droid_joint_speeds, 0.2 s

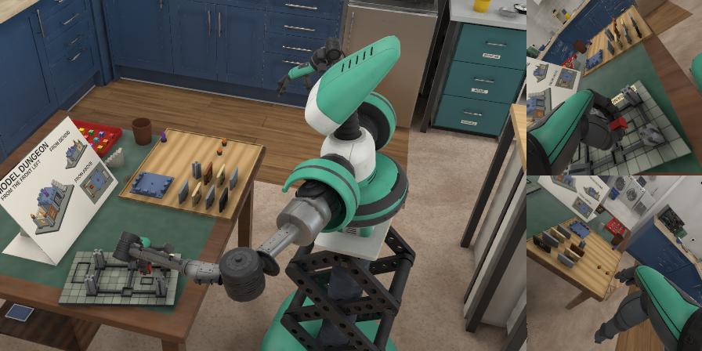R joints 15 55 44 139 82 -113 18, 336 -341 316, 1 0 -100, 98 20 1, 96, tips 15 -12 123, 21 106 124, 4 106 125, -13 107 122, -28 104 102. L joints 72 80 -74 85 122 -62 -70, 490 405 89, 1 0 -100, -46 89 -1, 15, tips 15 -31 124, 24 -61 125, 7 -62 126, -10 -43 56, -22 -42 51. Torso joints 219. Base. Camera -204 1206 1255, 30 -72 -62, -91 -42 4

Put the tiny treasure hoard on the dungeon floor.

[0.00, 0.00, 0.01, 0.00, 0.00, 0.00, 0.00, 0.00, 0.000, 0.000, 0.000, 0.000, 0.000, 0.000, 0.000, 0.000, 0.000, 0.000, 0.000, 0.000, 0.000, 0.000, 0.000, -0.20, -0.28, -0.03, -0.30, 0.05, 0.09, -0.30, 1.00, 0.000, 0.000, 0.000, 0.000, 0.000, 0.000, 0.000, 0.000, 0.000, 0.000, 0.000, 0.000, 0.000, 0.000, 0.000, 0.000, 0.000, 0.000, 0.00]
